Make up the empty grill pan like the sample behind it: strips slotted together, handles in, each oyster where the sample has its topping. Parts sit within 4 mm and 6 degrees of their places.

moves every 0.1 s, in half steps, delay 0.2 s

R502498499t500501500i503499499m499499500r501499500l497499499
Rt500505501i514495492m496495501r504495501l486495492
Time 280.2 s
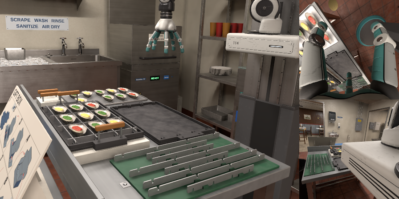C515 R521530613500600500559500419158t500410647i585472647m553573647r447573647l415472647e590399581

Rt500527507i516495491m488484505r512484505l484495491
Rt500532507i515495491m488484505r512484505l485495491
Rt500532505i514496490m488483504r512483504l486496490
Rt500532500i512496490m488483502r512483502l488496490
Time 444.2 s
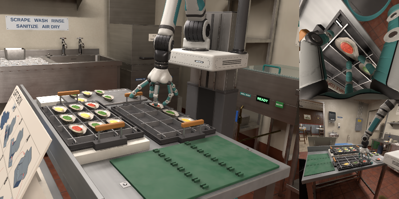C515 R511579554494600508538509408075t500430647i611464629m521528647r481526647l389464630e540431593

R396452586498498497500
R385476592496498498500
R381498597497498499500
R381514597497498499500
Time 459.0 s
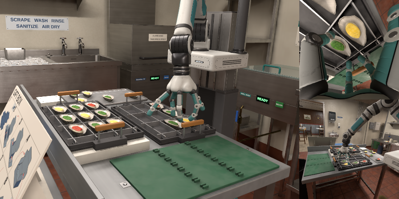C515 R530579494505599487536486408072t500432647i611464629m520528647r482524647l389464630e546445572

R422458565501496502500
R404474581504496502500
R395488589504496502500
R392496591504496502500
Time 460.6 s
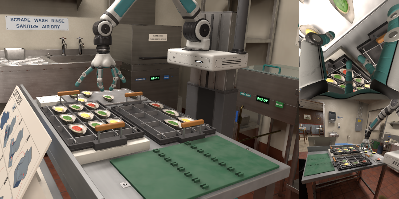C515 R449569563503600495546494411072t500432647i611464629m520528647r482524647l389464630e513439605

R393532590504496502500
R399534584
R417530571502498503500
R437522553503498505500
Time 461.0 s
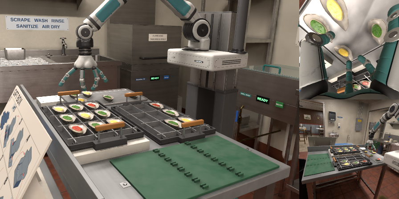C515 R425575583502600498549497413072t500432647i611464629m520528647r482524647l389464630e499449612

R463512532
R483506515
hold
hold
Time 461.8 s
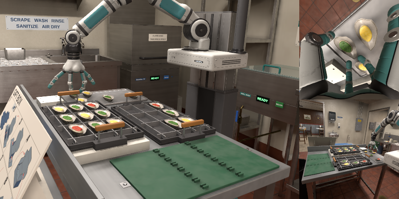C515 R410581596500600500550500413072t500432647i611464629m520528647r482524647l389464630e491459616

hold
R504498500
hold
hold
hold
Rt500498500m503504500r498504500
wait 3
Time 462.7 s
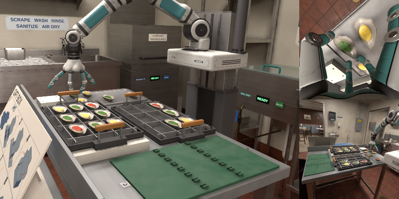C515 R410581595500600500550500413073t500432647i611464629m520528647r482525647l389464630e491458616

hold
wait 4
R502504499500498500500
R502512499
R502522499
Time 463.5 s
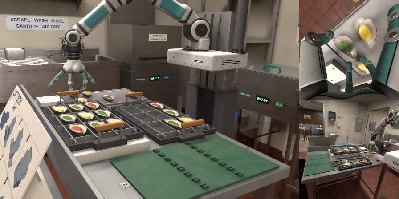C515 R410581595500600500550500413079t500431647i611464629m523532647r480528647l389464630e491458616

R500528500
R501526502
R501516502
hold
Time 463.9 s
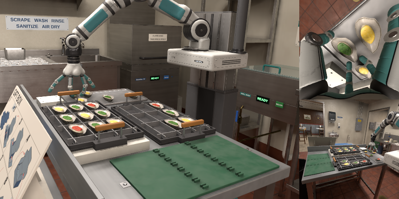C515 R410586595500600500551500414079t500431647i611464629m523532647r480528647l389464630e489461616

hold
hold
Rt500510500m497496501r502496501
hold
Rm497496500r503496500
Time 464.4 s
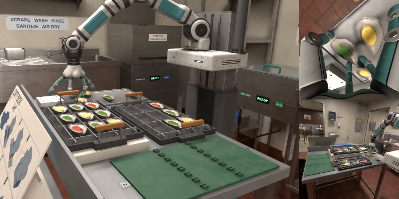C515 R410588595500600500551500414079t500431647i611464629m523532647r480528647l389464630e489462616

Rt500504500m496495499r504495499
Rm496494498r504495498
Rt500504499m495494498r505494498
Rt500505499m495493498r505494498
Rt500507499m494494497r506494497
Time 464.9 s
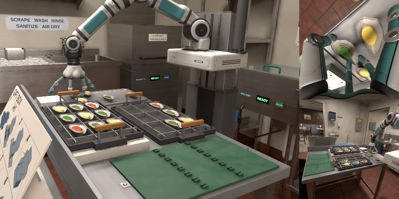C515 R410588595500600500551500414066t500439647i611464629m520527648r482523648l389464630e489462616

Rt500508499m493494497r507494497
Rt500509500r508495497
Rt500510500m492495497
hold
hold
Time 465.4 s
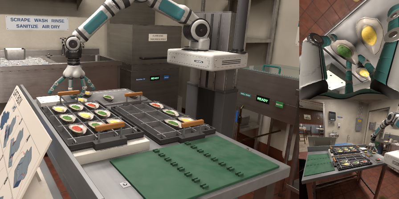C515 R410588595500600500551500414064t500440646i611464629m520526647r483522648l389464630e489462616

R503492501
R504480500
R511458495
R525438487
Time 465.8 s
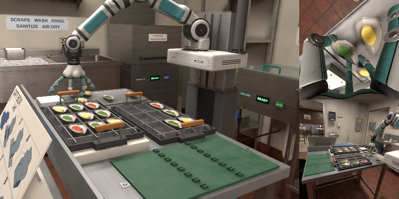C515 R410587595500600500551500414064t500441647i611464629m519527648r483523648l389464630e489462616

R553426472501502502500
R580426458503504501500
R603440443503504501500
R620460435503506501500
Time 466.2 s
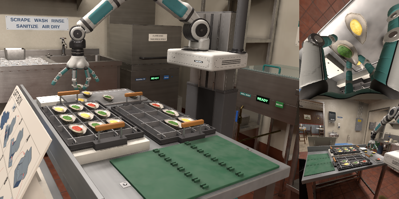C515 R418574591499600500550501413064t500441647i611464629m519527648r483523648l389464630e495452615

R627478431504506502500
R628492430503506501500
R628498430503506501500
R627500431503506501500
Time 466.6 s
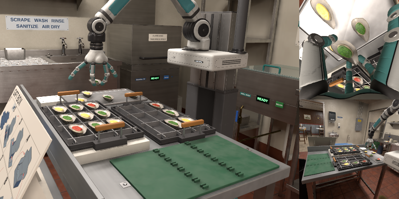C515 R443567576497600503546504411064t500441647i611464629m519527648r483523648l389464630e512438610

R627500431503506501500
R627504431503506501500
R625520432503506501500
R618538436502506499500
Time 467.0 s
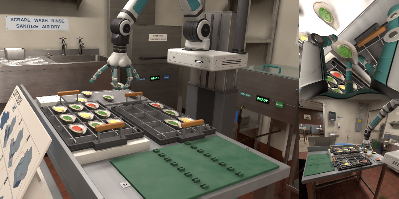C515 R471567560496600506542507409064t500441647i611464629m519527648r483523648l389464630e526432604

R599552448502504499500
R576556460502504499500
R546542476
R521522489
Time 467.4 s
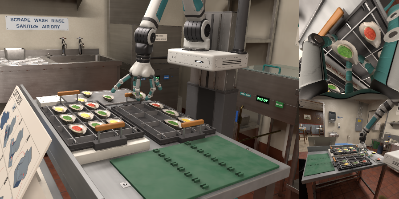C515 R494576546495600508538510408064t500441647i611464629m519527648r483523648l389464630e533433594

R507506500
hold
hold
hold
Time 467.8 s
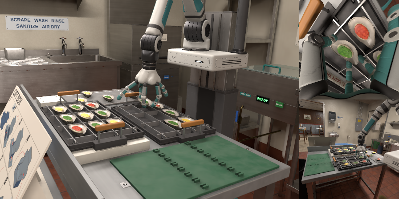C515 R499581544496600509537510408064t500441647i611464629m519527648r483523648l389464630e534436589

hold
hold
R498498504
hold
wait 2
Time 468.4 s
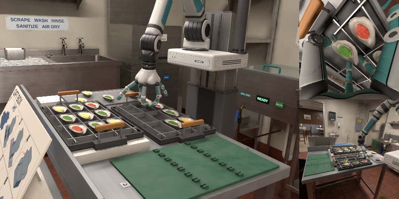C515 R499581544496600508537509408064t500441647i611464629m519527648r483523648l389464630e534436589

R500504504499500503500
R500512504498498504500
R500518504
R499518503499498503500
R499512503
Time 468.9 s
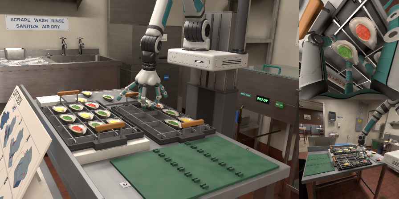C515 R498582544494600508538509408064t500441647i611464629m519527648r483523648l389464630e534436588

R502506503
hold
hold
R499498503
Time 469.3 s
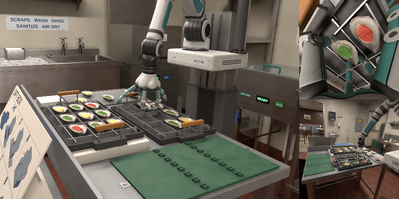C515 R498586544493599508538510408064t500441647i611464629m519527648r483523648l389464630e533438587

hold
Rt500490500m502502500r498502500
Rt500487499m503504500r497504500
Rt500486499
R501498502t500492499
Rt500501501m500501500r500501500
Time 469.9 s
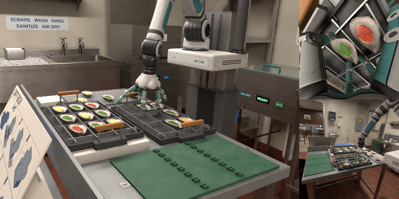C515 R498586544493599508538510408074t500432646i611464629m521528648r482525648l389464630e533438587

Rt500505501m499499500r501499500
hold
Rt500503500
Rr500500499
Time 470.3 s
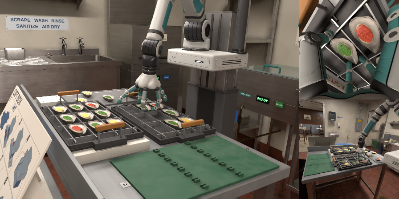C515 R498586544493599508538510408076t500431647i611464629m522530648r481526648l389464630e533438587

Rm500500499
Rr499501499
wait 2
R499490503
R499480503
R498460504
R493442507
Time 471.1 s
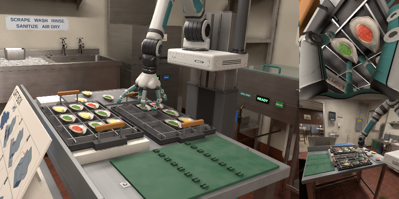C515 R498585544493599507538510408075t500433647i611464629m521529647r481526647l389464630e533437587

R472440512499498498500
R447452521
R414472532498496497500
R388488539496494498500
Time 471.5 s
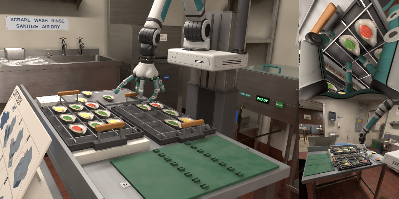C515 R494574546494600507539509408075t500433647i611464629m521529647r481526647l389464630e535432593

R371498547496494498500
R365502548496494498500
R364510549496494498500
R364518549496494498500
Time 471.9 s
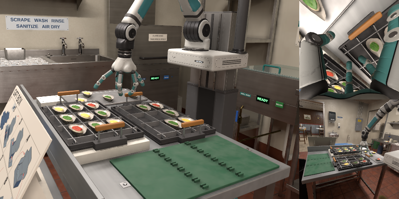C515 R469571554496600504543505410075t500433647i611464629m521529647r481526647l389464630e526434599

R368526549498494497500
R373532546496492498500
R394530538497494499500
R420524531498496501500
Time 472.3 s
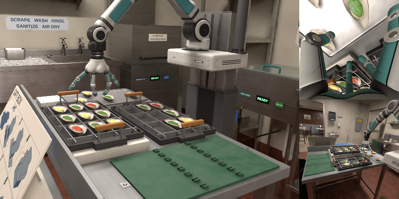C515 R440576565500600501548501412075t500433647i611464629m521529647r481526647l389464630e509444602

R452512518498498501500
R477504509
R492500503
hold
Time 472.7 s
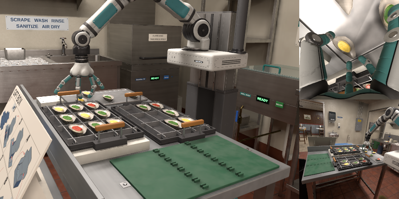C515 R425581570500600500550499414075t500433647i611464629m521529647r481526647l389464630e498454604

hold
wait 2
R503498501
R504498500
hold
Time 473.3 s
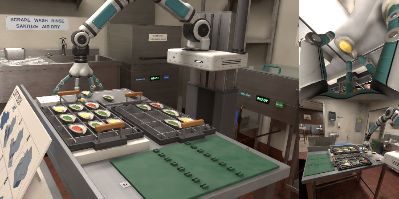C515 R424581571500600500550500413075t500433647i611464629m521529647r481526647l389464630e497455604

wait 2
Rt500498500m502502500r499502500l512504509
Rl517505512
Rl517506511
Rl518506510
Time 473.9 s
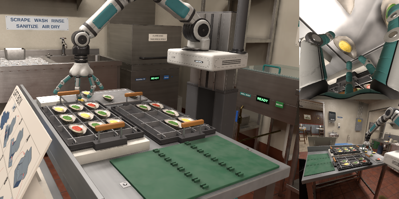C515 R425581570500600500550500413075t500432647i611464629m521529647r481527647l390464631e497455604

Rl515505507
Rl514504505
Rl510503503
Rl507502501
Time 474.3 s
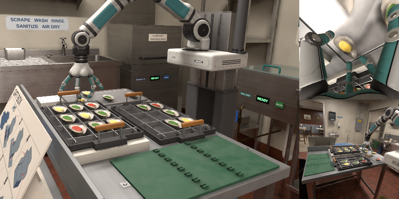C515 R425581570500600500550500413079t500431647i611464629m523531647r480528647l412471644e497455604

Rl507502501
Rl506502500
Rl506502500
Rl506502500
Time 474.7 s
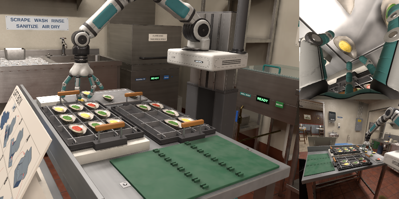C515 R425581570500600500550500413079t500431647i611464629m523531647r480528647l423475647e497455604

Rl505502500
hold
hold
hold
hold
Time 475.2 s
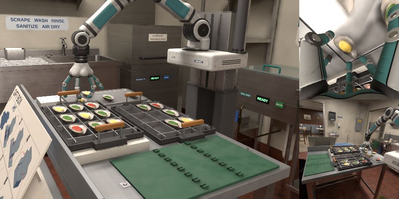C515 R425581570500600500550500413079t500431647i611464629m523531647r480528647l431478647e497455604

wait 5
R501504502500498500500
R501510502
R501522502500498500500
R500530500
R500524500
R501514502
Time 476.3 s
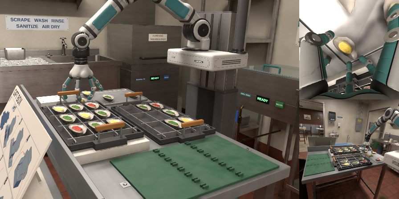C515 R425584570500600500551500414079t500431647i611464629m523531647r480528647l431478647e496457604

hold
hold
hold
hold
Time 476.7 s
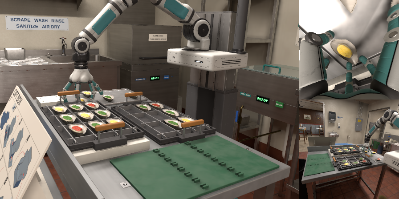C515 R425588570500600500551500414079t500431647i611464629m523531647r480528647l431478647e495459603

Rt500510500m497497501r502497501
hold
Rm497497501r502497501
Rm497495500r503495500
Rt500502500m496495499r503495499
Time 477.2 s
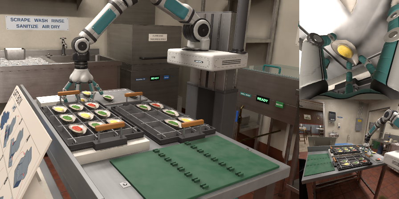C515 R425588570500600500551500414070t500439647i611464629m521529648r481526648l431478647e495459603

Rt500503500m496494499r504494499
Rt500504500m495494498r505493498
Rt500506500m494493497r506493497
Rt500507499
Rt500509499m493494497r507494497
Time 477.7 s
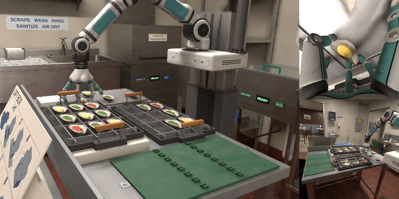C515 R425588570500600500551500414065t500439647i611464629m520526648r483523648l431478647e495459603

Rt500510499
R501498502
hold
R501490502
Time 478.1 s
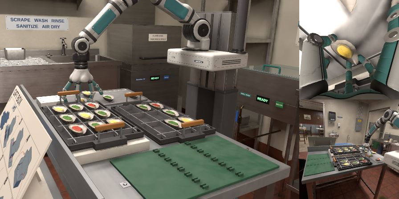C515 R425588570500600500551500414064t500440646i611464629m519526648r483523648l431478647e495459603

R503480501
R510458496
R521440492
R545432477501502502500
R573442462503504501500
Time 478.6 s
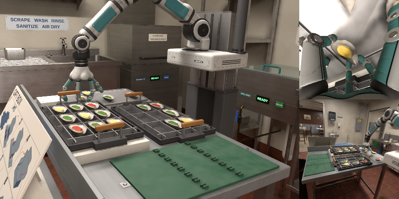C515 R425584570500600500551500414064t500440646i611464629m519526648r483523648l431478647e497456604

R600464445503506501500
R617484434503506501500
R627494431504506502500
R628498430504506502500
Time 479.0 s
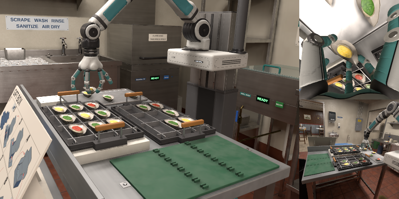C515 R440572561499600501549502413064t500440646i611464629m519526648r483523648l431478647e508445602

R629500432503506501500
R628500430503506501500
R628506430503506501500
R627514431503506501500
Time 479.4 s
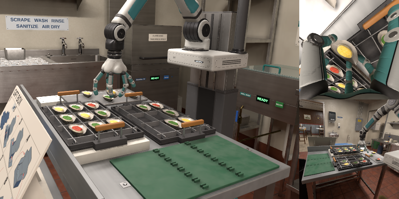C515 R467572545497600504545505411064t500440646i611464629m519526648r483523648l431478647e522439594

R625522432502506499500
R620528435502506499500
R600528445501506502500
R578524459500504500500
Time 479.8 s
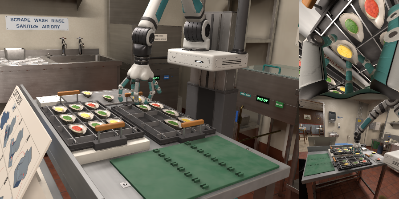C515 R494575529496600507540508409064t500440646i611464629m519526648r483523648l431478647e533438585

R549514477
R523506491
R506500499500500500500
hold
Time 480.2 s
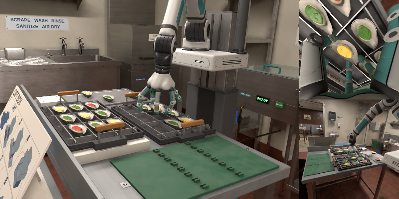C515 R512581519495600508537510408064t500440646i611464629m519526648r483523648l431478647e540442578

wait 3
R499496503
hold
hold
R499498503
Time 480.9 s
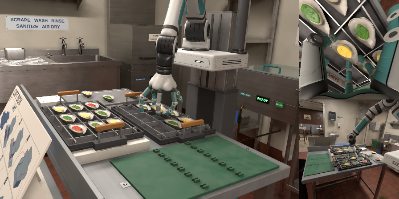C515 R513581519496600509537510408064t500440646i611464629m519526648r483523648l431478647e541442577

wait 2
R500504504499500503500
R503512505498498504500
R503516505498498504500
R502518503498498504500
R500514504
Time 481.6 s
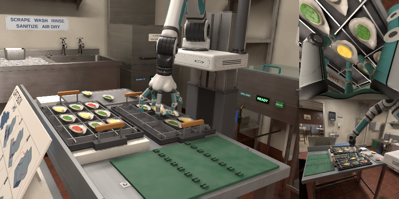C515 R513582519494600508538510408064t500440646i611464629m519526648r483523648l431478647e541443577

R499506503
R499500503
hold
hold
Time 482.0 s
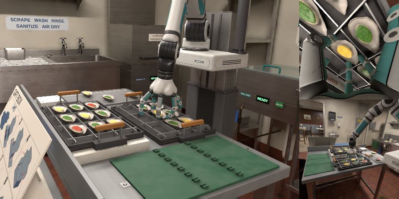C515 R513586519492599507538509408064t500440646i611464629m519526648r483523648l431478647e541444575

Rt500487499m502503500r498503500
Rt500486499m503504500r497504500
Rt500486499
Rt500492500
Rt500500501m500501500r500500499
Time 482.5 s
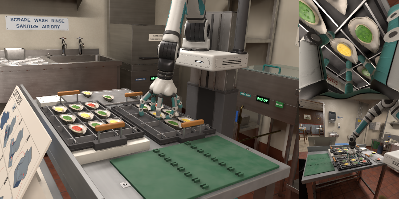C515 R513586519492599507538509408075t500430646i611464629m521528648r481525648l431478647e541444575

Rt500504501
Rm499499499
Rm499500499
Rm500500499r500501499
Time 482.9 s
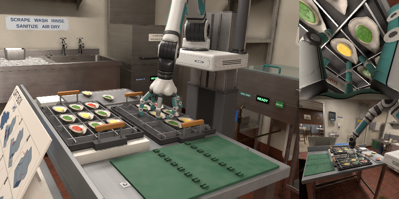C515 R513586519492599507538509408078t500428646i611464629m522530648r481526648l431478647e541444575

Rt500501500
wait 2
R499492503
R499480506
R495458519
R488438538499498498500
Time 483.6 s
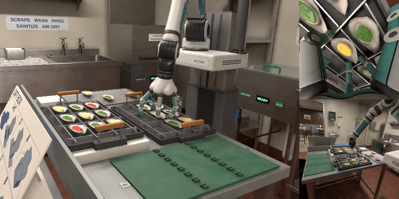C515 R512585519492599507538509408077t500430646i611464629m522530647r481526646l431478647e541444575

R475428570499496498500
R465430599498496497500
R458448622498494497500
R454470634498494497500
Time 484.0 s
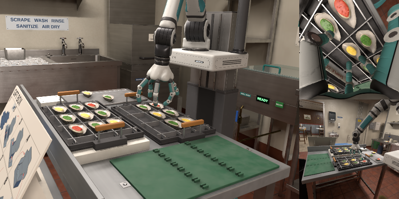C515 R509572530493600506540508409077t500430646i611464629m522530647r481526647l431478647e542435586

R452486638498494497500
R450496639498494497500
R450502639498494497500
R450506639498494497500
